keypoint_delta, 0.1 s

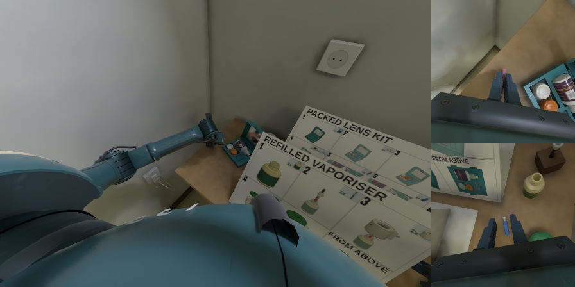R 548 523 21, 15 82 56, 96 1 -28, 28. L -11 545 482, 8 88 47, 99 0 -16, 7. Base. Head 17 49. Camera 578, 0 75 66, 100 0 0

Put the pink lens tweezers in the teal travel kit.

R500500500 L506478500506504490515504493 B500500500 E500500
